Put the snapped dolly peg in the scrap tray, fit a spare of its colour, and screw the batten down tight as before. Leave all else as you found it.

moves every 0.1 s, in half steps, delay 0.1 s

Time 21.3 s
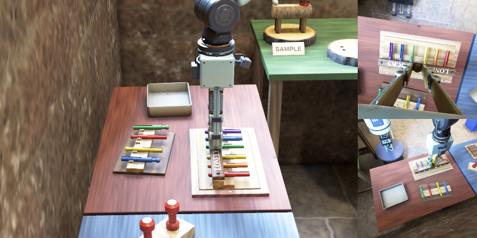C528 R518690591500600500485500401035e601529624

R500500500500582500500
R500500500500582500500
R500500500500582500500
R500500500500582500500
R500500500500582500500
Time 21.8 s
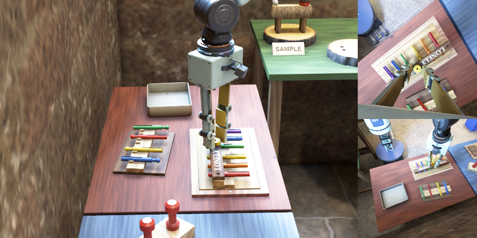C528 R518690591500600500425500433035e601529624

R500500500500582500500
R500500500500582500500
R502500501500580500500
R502500501500582500500
R500500500500582500500
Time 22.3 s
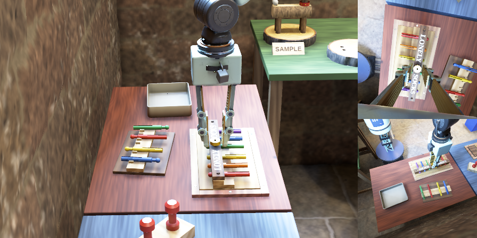C528 R518690591500600500400500504035e601529624

R498500499500582500500
R500500500500582500500
R500500500500582500500
R500500500500582500500
R500500500500560500500
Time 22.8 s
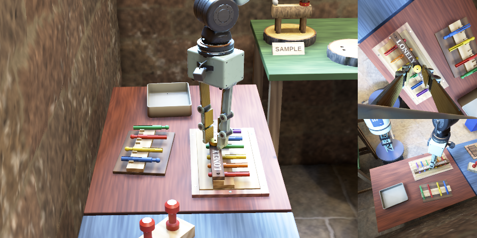C528 R518690591500600500437500578035e601529624

R500500500500528500500
hold
hold
hold
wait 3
R500502500
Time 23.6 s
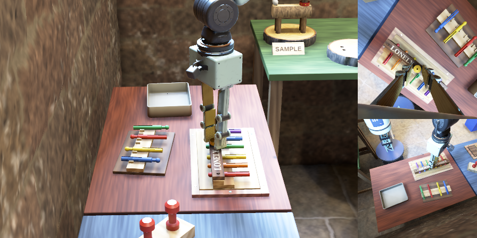C528 R518690591500600500447500585035e601529624

hold
hold
hold
R500500500500498500486
R500500500500490500500
R500500500499462502500
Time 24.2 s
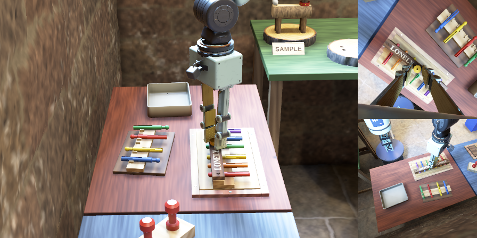C528 R518691591500600500447500585035e601529624

R500500500499434502500
R500498500500420500500
R500498500500418500500
R500500500500420500500
R500500500500418500500
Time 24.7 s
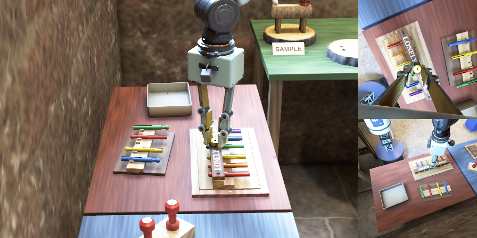C528 R518691591500600500409500542026e601529624

R500500500502418501500
R500500500502418501500
R500500500500418500500
R500500500500418500500
R500500500500418500500
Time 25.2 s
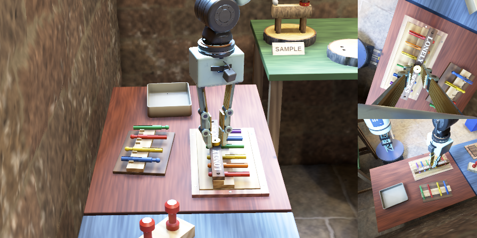C528 R518690591500600500406500467026e601529624

R500500500500418500500
R500500500500418500500
R500500500500418500500
R500500500500420500500
R500500500500420500500
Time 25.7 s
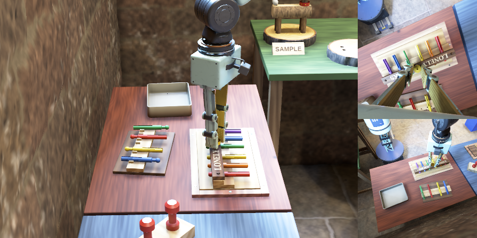C528 R518690591500600500455500410026e601529624

R500500500500418500500
R500500500500416500500
R500500500500418500500
R500500500500418500500
R500500500500418500500
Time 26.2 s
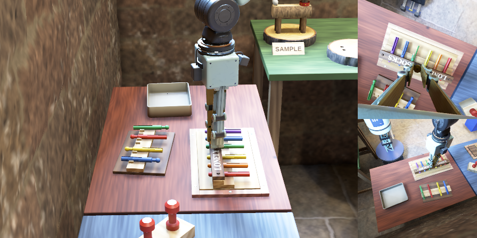C528 R518690591500600500537500407026e601529624

R500500500500418500500
R500500500500418500500
R500500500500418500500
R500500500500418500500
R500500500500418500500
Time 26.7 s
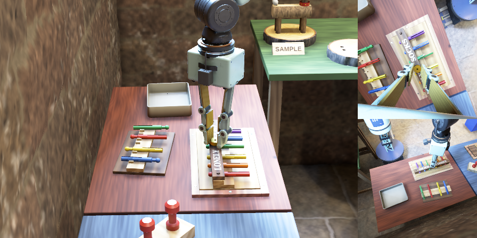C528 R518690591500600500588500453026e601529624

R500500500500418500500
R500500500500418500500
R500500500500418500500
R500500500500418500500
R500500500500418500500
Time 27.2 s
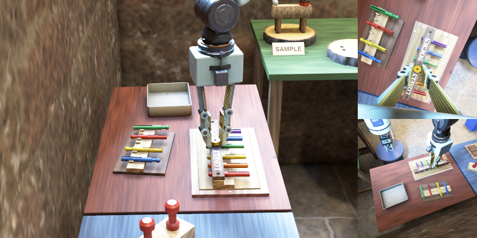C528 R518690591500600500596500527026e601529624

R500500500500418500500
R500500500500418500500
R500500500500418500500
R500500500500420500500
R500500500500420500500
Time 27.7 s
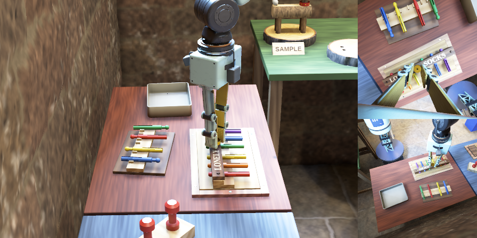C528 R518690591500600500543500590026e601529624

R500500500500418500500
R500500500500418500500
R500500500500440500500
R500500500500472500500
hold
